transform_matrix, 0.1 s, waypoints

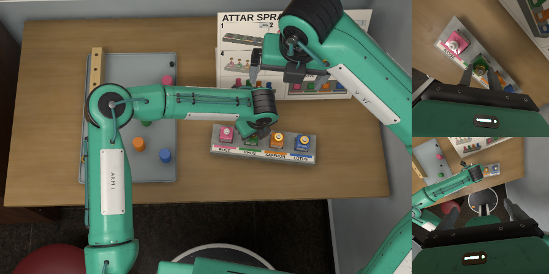R 490 -47 561, 0 1 -100, 0 -100 -1, 110. L 546 -27 82, 0 1 -100, 59 -81 -1, 35. Base. Camera 101 60 1344, 32 3 -95, 11 -99 0
right matrix: 1.000 -0.001 0.003 0.490 -0.001 -1.000 0.007 -0.047 0.003 -0.007 -1.000 0.561; gripper: 0.110
left matrix: 0.810 0.586 -0.004 0.546 0.586 -0.810 0.005 -0.027 0.000 -0.007 -1.000 0.082; gripper: 0.035
base: 0.000 0.000 0.000

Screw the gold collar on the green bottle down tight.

right matrix: 1.000 -0.001 -0.001 0.490 -0.001 -1.000 -0.001 -0.047 -0.001 0.001 -1.000 0.562
left matrix: 0.207 0.978 -0.001 0.546 0.978 -0.207 0.003 -0.027 0.003 -0.002 -1.000 0.082
base: 0.001 -0.001 0.000
